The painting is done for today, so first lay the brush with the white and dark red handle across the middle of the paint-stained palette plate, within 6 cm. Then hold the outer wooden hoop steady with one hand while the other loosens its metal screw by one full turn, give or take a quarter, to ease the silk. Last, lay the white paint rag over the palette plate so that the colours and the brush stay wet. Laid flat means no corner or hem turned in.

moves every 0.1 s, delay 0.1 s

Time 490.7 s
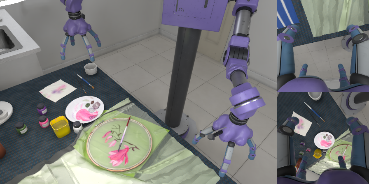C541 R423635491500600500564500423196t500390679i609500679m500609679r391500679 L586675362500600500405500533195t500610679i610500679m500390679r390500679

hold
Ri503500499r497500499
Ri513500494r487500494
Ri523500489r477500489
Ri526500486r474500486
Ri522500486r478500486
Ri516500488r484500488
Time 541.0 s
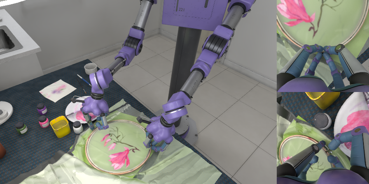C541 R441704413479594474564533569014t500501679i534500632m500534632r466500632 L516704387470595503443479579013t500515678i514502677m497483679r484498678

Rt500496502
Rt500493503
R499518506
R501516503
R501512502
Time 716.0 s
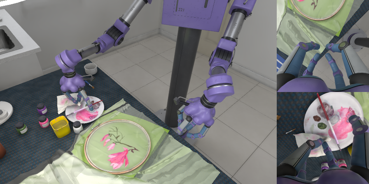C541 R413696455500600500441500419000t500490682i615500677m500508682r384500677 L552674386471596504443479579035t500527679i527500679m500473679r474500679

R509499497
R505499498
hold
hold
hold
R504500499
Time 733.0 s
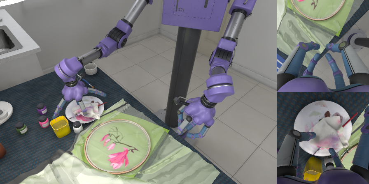C541 R421699443508600504552499415072t500454679i646500657m500545679r354500657 L552674386471596504443479579035t500527679i527500679m500473679r474500679

R501511500t500498500m500502500
R500509500
R500507500t500497500m500503500
R500504500
R500503500t500496500m500504500
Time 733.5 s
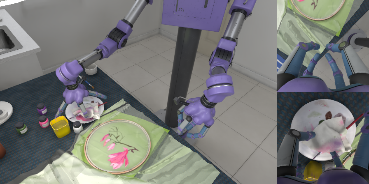C541 R421704444508600504552499415076t500452679i646500657m500548679r354500657 L552674386471596504443479579035t500527679i527500679m500473679r474500679

R499501501500502500500
R499501502500504500500t500494500m499506500
R499501502500504500500t500494500m499506500
R499501502500504500500t500493500m499508500
R498501501500504500500t500493500m500508500
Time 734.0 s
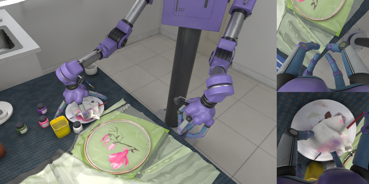C541 R421705444508600503548499412088t500446679i646500657m500553679r354500657 L552674386471596504443479579035t500527679i527500679m500473679r474500679

R498501501500503500500t500491499m500509499
R498501502500503500500m500508499
R498500502500503500500t500492500m500509500
R498500502500503500500
R499500501500503500500m500508500
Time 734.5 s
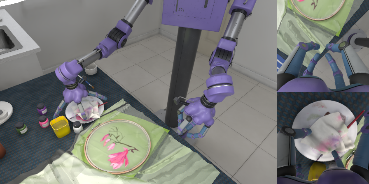C541 R420705445508600503542499409110t500435678i646500657m500565678r354500657 L552674386471596504443479579035t500527679i527500679m500473679r474500679

R499500501500503500500t500500501
R498500501500503501500m499504500
R498500502501503501500m499500500
R498500502501502500500t500497500m500499501
R499500501500502500500t500496500m500500501
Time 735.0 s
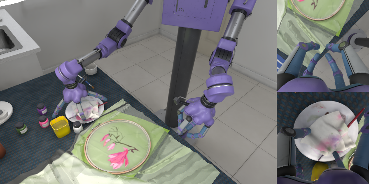C541 R419705446508600503537500407117t500434679i646500657m500570678r354500657 L552674386471596504443479579035t500527679i527500679m500473679r474500679

R499500501500502500500t500494500m500503501
R499500502500502500500t500495500m500503500
R498499502500502500500t500495500m500505500
R499496501t500496500
R500491500t500494500m500504500
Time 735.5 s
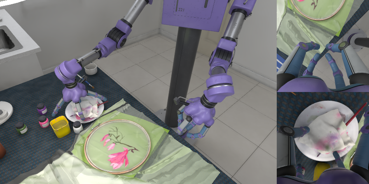C541 R418704446508600503534500406126t500428679i646500657m500573679r354500657 L552674386471596504443479579035t500527679i527500679m500473679r474500679

R500484500
R500478500t500498500
R500478499
R499479498
R499477498
